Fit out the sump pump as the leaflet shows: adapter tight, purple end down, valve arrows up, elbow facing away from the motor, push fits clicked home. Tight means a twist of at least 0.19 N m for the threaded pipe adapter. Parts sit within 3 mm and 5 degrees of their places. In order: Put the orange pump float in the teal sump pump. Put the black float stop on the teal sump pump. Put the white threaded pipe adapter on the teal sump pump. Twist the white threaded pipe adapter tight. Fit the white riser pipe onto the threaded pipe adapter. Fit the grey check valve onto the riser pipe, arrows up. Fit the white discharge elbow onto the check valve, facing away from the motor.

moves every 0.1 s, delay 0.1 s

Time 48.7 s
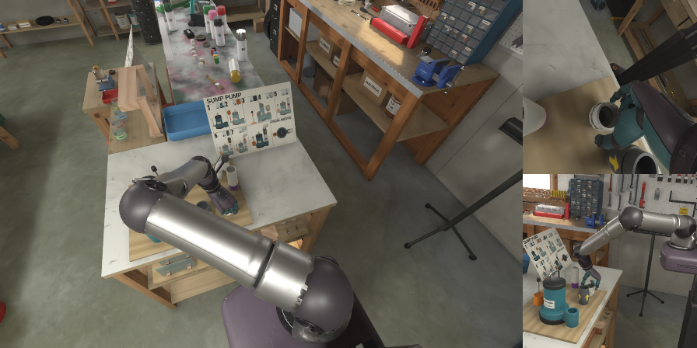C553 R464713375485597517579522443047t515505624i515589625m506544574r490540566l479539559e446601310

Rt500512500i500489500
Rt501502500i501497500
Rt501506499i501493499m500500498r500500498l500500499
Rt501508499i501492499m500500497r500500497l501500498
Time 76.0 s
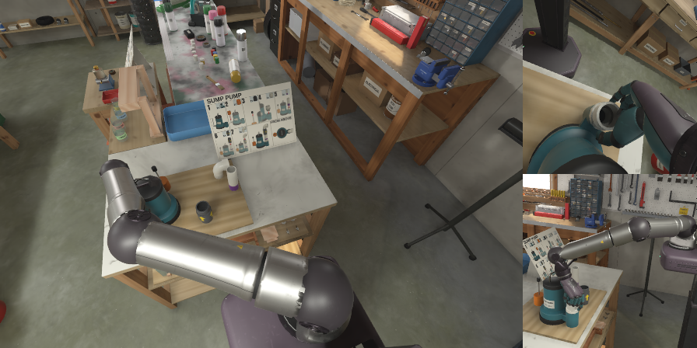C553 R398699348500597523523523405038t515511624i514584625m506543574r490540566l479539560e441610299

R504499500500426500500
R503499501500426500500i501498500
R503499501501426499500
R503499502501426499500
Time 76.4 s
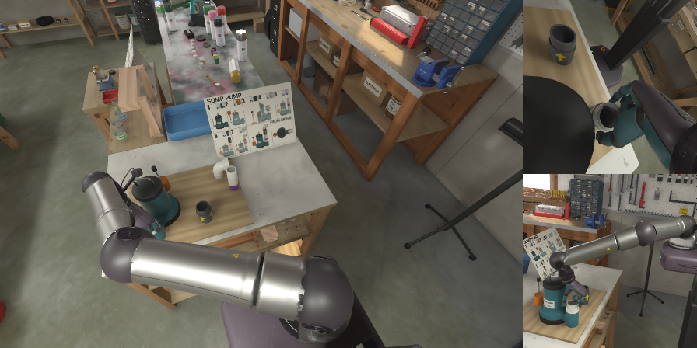C553 R398699348482597515586523455038t515511624i515583625m506543574r490540566l479539560e439613291

R502499502501427499500
R501499502501428499500
R501499502501435499500i500498500
R501498501501447500500
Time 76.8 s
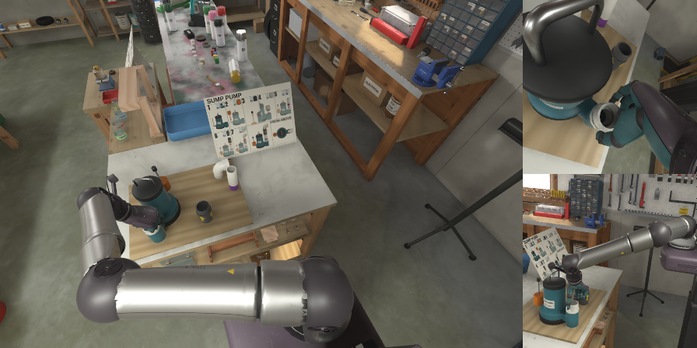C553 R399699349478597497591522534038t515511624i515583625m506543574r490540566l479539560e437610276

R501498501501463500500t500510500i500499500
R501499500t500505500i500494500
Rt500506500i500492500m500500498r500501498l500501498
R502500499500498500500t500507499i500490499m500500497r500500497
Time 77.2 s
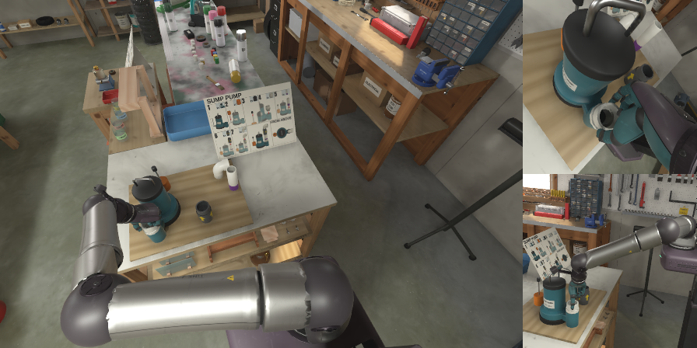C553 R398699349481597489570522568033t516514625i515580625m506543574r490540566l479539560e438605268

Rt500509499i501490499m500500497r500500497l501500497
Rt500511499i501489499m500500497r500500497l500500498
Rt499513498i501488498m500500497l500500498
Rt499514498i501486498r500501498l500501498
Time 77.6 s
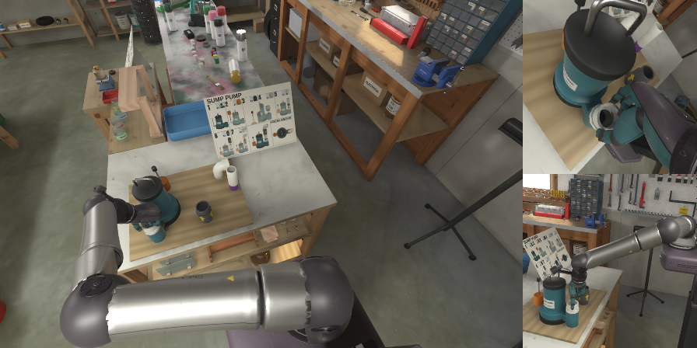C553 R398699349481598489570521568031t516515625i515578625m506544570r490540562l479539556e438605268

Rt499515498i501485498m500501498r500501498
Rt499516497i501484498m500501498l500501498
R502500499500502501500t500518497i502483498r499501498
R502500499500514501500
R502500498500529501500t499520497i502481497m500500498r500501498l500500499
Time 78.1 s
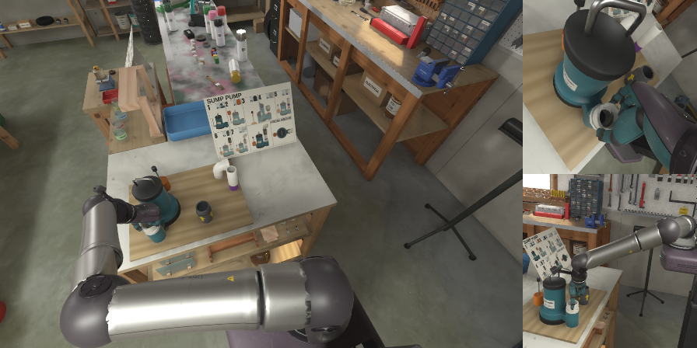C553 R398699349481598490571521568031t516515624i515577625m506545567r490542559l478541554e438605268

R502500498499548501500t500521496i502480496l500500499
R501501497499562501500t501522496i502479496m500500498l500501499
R501501496499570501500t502523495i502478495r500501499l500501499
R500501496499574501500
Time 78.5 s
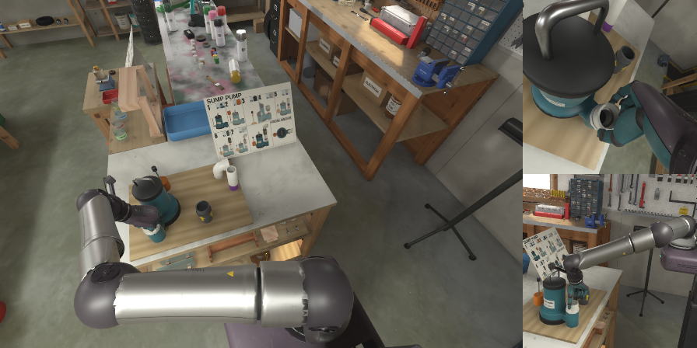C553 R398699349478598502595521522031t514516624i516577625m506545564r490542558l478541552e437610274

R500501496499575502500
R499500496499575502500
R498500497499575502500t503523495i501477495m500501499r499500499l501500499
R498500498499575502500
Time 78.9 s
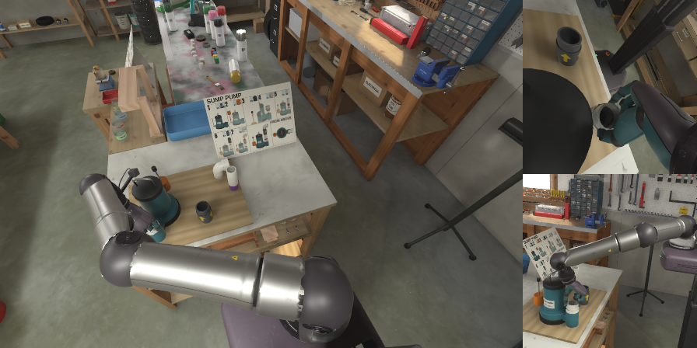C553 R399699348486597518579522443031t515516624i516577625m506545564r490543557l478542552e438614290

R497500499500575502500
R497500499500575502500
R497500500501576502500
R497500501501576502500
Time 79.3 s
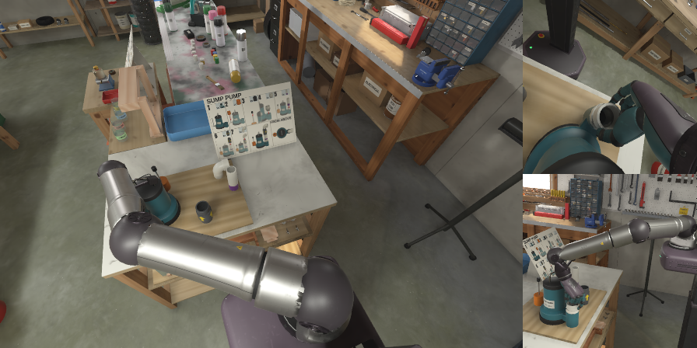C553 R398699348504598522509521403031t517516624i515577625m506546563r489543556l478542551e440612299

R497500502501574501500
R498500502501570501500
R499500503501559501500
R500500502501546500500t500518497i502483497
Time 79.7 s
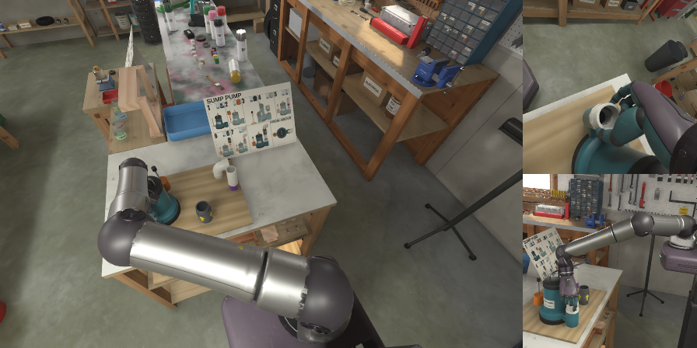C553 R398699348518598512434521428031t517515624i515577625m506546563r489543556l478542551e440604296

R501500502501528500500t500506499i501494499
R501500501501514500500t500499500i500501500
Rt500497500i499503500
Rt500496500i499505500
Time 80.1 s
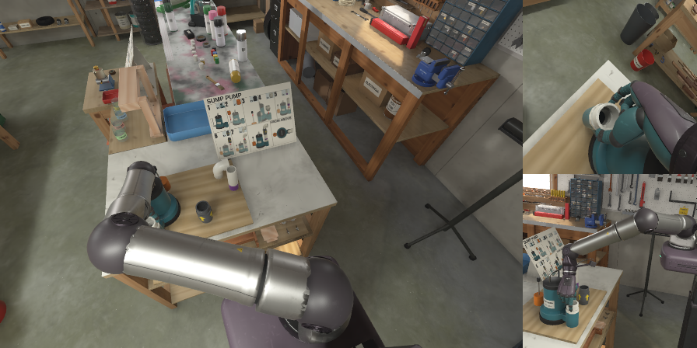C553 R398699348521598505414521453034t518513624i516578625m506546563r489543556l478542551e440600292

hold
hold
hold
R501499499501498500500i500501500
R501499499501488500500
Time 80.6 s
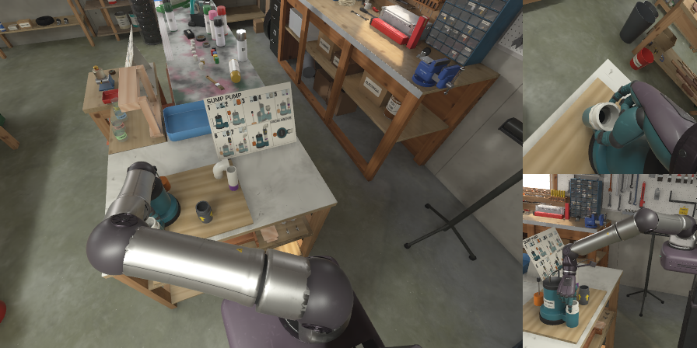C553 R398700348521598506414521453039t517510624i515582625m506546563r489543556l478542551e440600291

R502499498500475500500
R502499498500459500500t499500500i500499500m500499503r500499502l500499501
R503499498500446500500t498501500m500499505r500498504l500499503
R503499498500439500500i500500501m500500506r500499503l500499503
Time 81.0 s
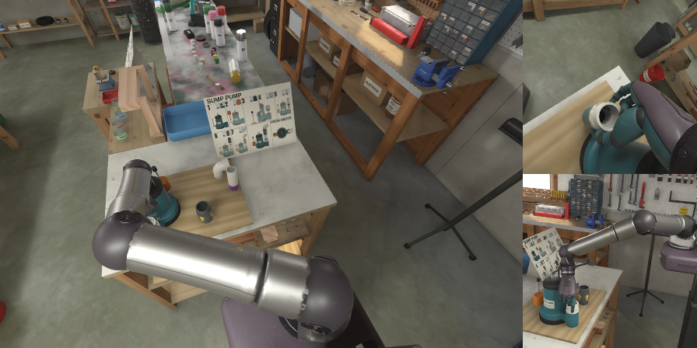C553 R398700348518598512433522429039t517510624i515583625m506545565r490542557l478541552e440602294

R504499498500436499500m500499505
R504499498500436499500r500500502l500500502
R504499499500435499500i500499500
R504499499500435500500r500500502
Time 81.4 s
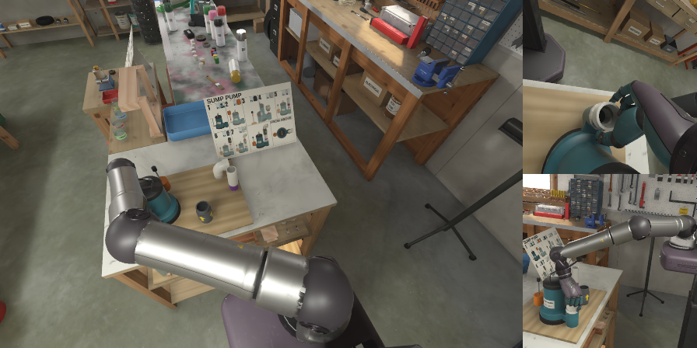C553 R398699348506597522497522403039t516510624i515584626m506544571r490541561l478541555e441608298

R504499500500435500500r500500502l501500501
R504499500500435500500
R504499501500436499500i501498499
R503499501500437499500l500499501
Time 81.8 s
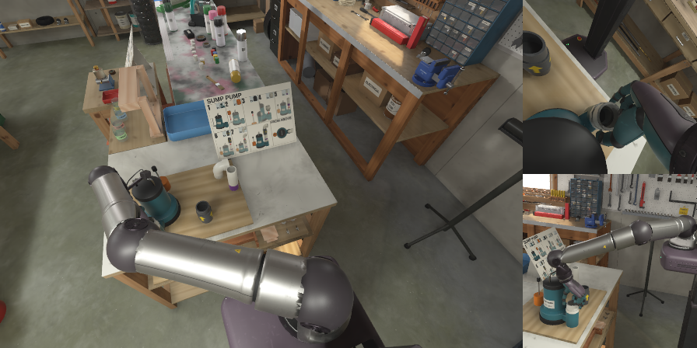C553 R398699348489597520565522427038t516510624i515583625m506544571r490541563l478540556e440613296

R503500501501440499500
R502499501501449500500
R502499500501460500500t499506500i500494501m500500503r500499503l501499503
R502499500500475500500t499502500i500497501
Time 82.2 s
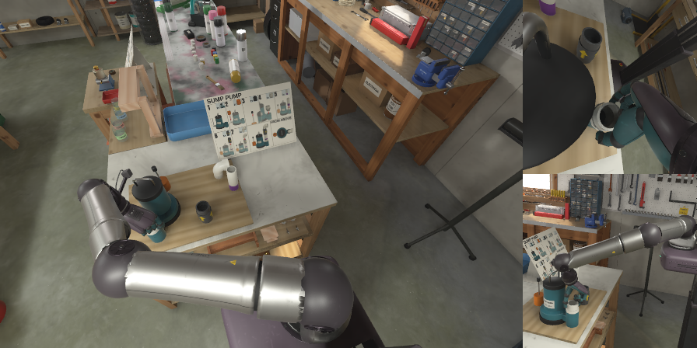C553 R398699348479597510596522482038t516511624i515582625m506543571r490541563l478539557e438613285

Rt500508500i500492500m500500501r500500501l501500500
R501499500t500508499i501490499m500500498r500500498
R501499500500501500500t500509499i501489499m500500497r500500497l501500497
R501500499500511500500t501511499i502488499m500500497r500500497l500500497
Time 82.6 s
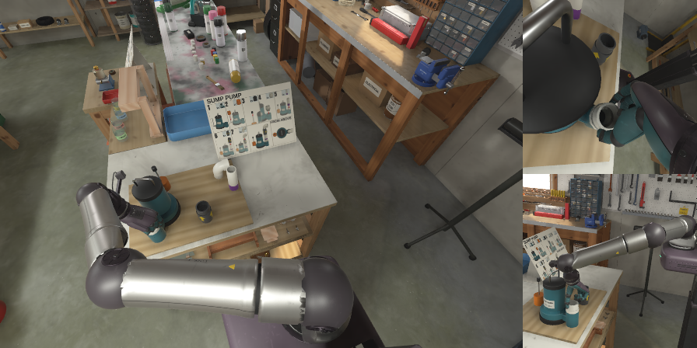C553 R399699348478597506598522498032t515515624i515579625m506543573r490540565l479539558e437612281

R501500499500523500500t501512499i502486499m500500497r500500497
R500500498500538501500t501513498i501485498m500500497l500501498
R500500498500549501500t503516498i501485498m500500497r500501498
R499500498500555501500t503517497i501484497m500501498r500501498l500501498
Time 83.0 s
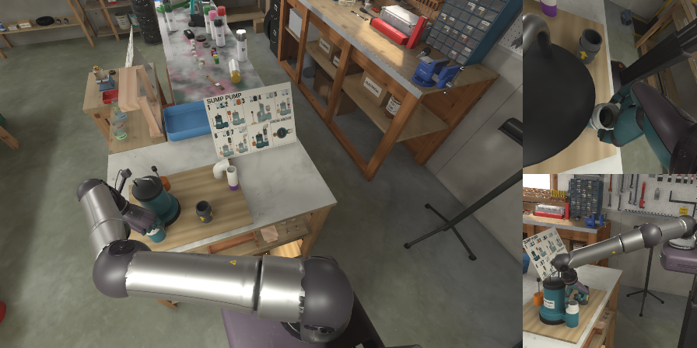C553 R399699348481598510595521477030t514515624i515577625m506544569r490540561l478539555e438613286

R499501498500558501500t503518497i501482497m500501498
R499501498500558501500
R499500499500555501500t503520496i502479496m500500499r500501498l500501499
R499500499500547501500
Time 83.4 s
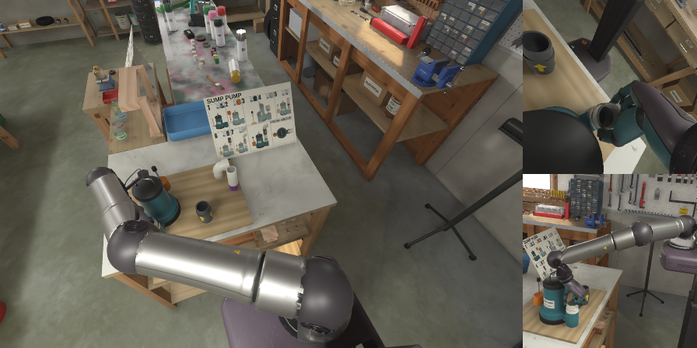C553 R398699348492597521557521420030t515516624i514577625m506545566r490541559l478540553e440614296

R499500500500537501500t502522496i503478496m500500498l501501499
R500500500501523501500t502523495i503476495r500501499l501500499
R500500500501512501500
hold
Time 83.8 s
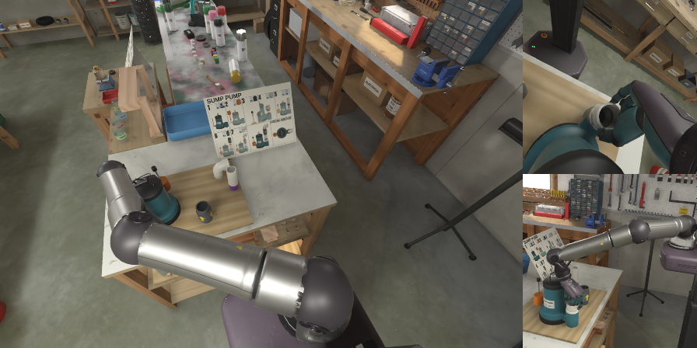C553 R398699348501598522522521405030t515516624i514577625m506545564r490542557l479541552e440612299

hold
hold
R501500500501506501500t502526494i504473494m500501499r500501499l500501499
R501500500501512501500t502529493i504471493
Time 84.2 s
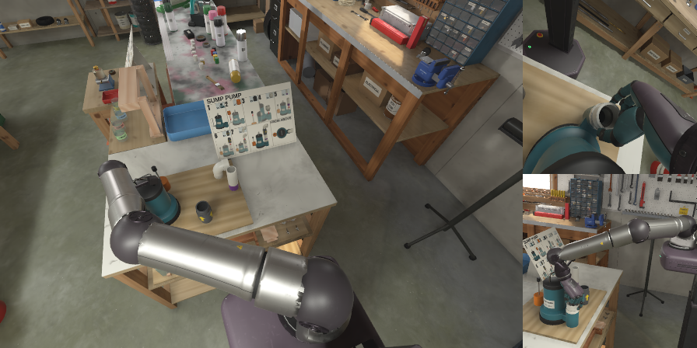C553 R398699348501598522519521404030t516516624i514578625m506545564r490543557l479541552e440612299

R500500500501517501500i504470492
R500500500501519501500
R500500500501519500500
R500500500501519500500
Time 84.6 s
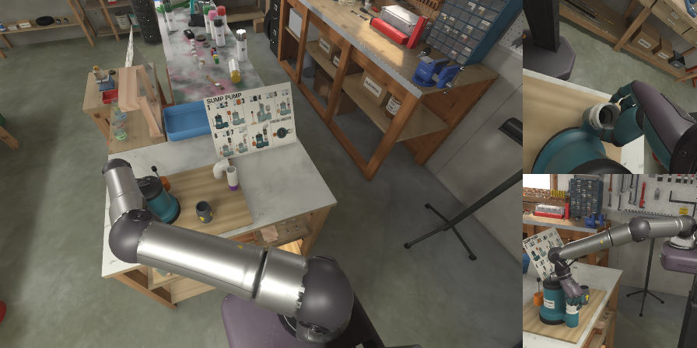C553 R398699348505598521501521402030t514516624i516577625m506545563r490543556l478542551e441611299

R500500500501519500500
R500500500501519501500t506529492
R500500500501520501500
R500500500501520501500
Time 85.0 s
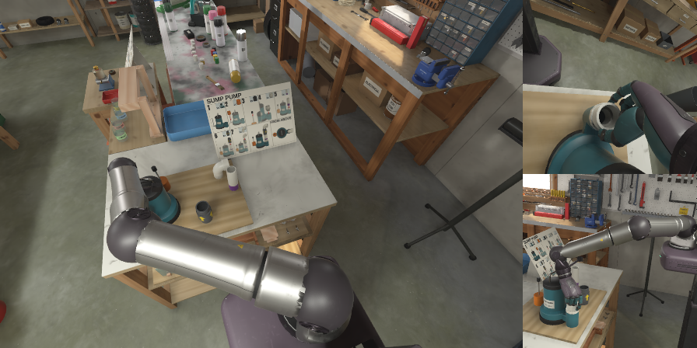C553 R398699348509598519481521404030t513516624i517577625m506545563r490543556l478542551e441609299

R500500500501520500500
R500500500502519500500t508529493i501471492
R500500500502516500500
R500500500502512500500t510530493
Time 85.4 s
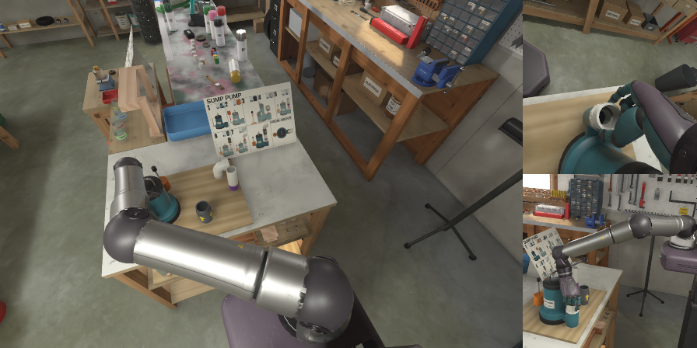C553 R398699348514598517461521411030t512516624i518577625m506545563r490543556l478542551e440607298

R501500500501509500500
R501500500501507500500
R501500500501507500500
R501499499500499500500t511530492i500471492
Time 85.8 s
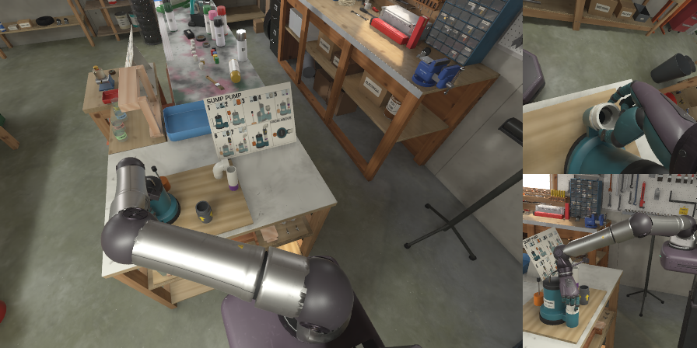C553 R398699348515598515452521415030t512516624i518577625m506545563r490543556l478542551e440606297

hold
Rt513530492
hold
hold
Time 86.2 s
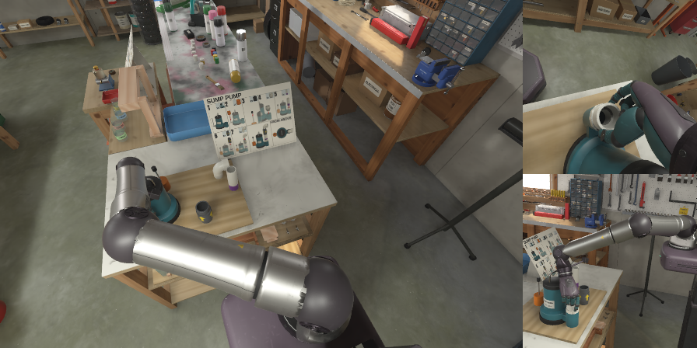C553 R398699348515598515455520413031t512516624i516577625m506545563r490543556l478542551e441606298

Rt508519497i500483497
Rt501503500i500497500
Rt500498500i500502500
Rt500497500i500504500
Rt501494500i500506500m500499502r500499501l500499501
Rt502495500i499506500m500499505r500499502l500500503
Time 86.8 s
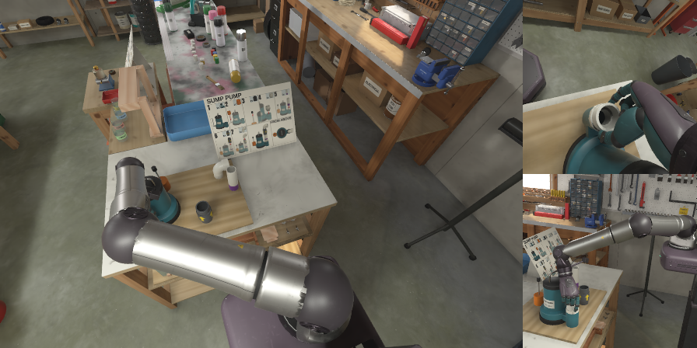C553 R398699348515598515454520413035t512513624i516579625m506545563r490543556l478542551e441606298

Rt502498500i499502500m500500506r500499503l500499504
Rt502501500m500500506r500498507l501498506
Rm500500505
R502500500i500499500m500499504r499500503l500500502
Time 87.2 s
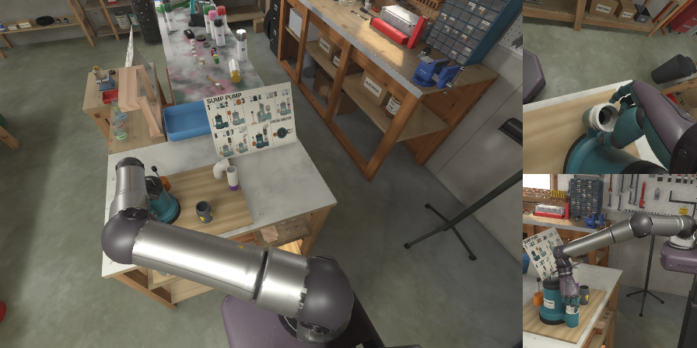C553 R398699348515598515454521414041t514509624i515584625m506545568r490542559l478541554e441606297

Rt500501500m500499503r500500502l500500502
hold
hold
R501488499t500499500i500501500r500499501l500499501
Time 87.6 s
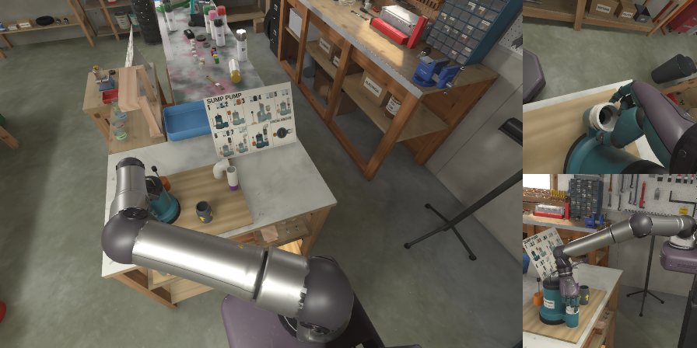C553 R398700348515598515454521414038t515510624i515583625m506543574r490541565l478540559e441606297

R501477499
R501470499
R502472499i500501500
R502481499
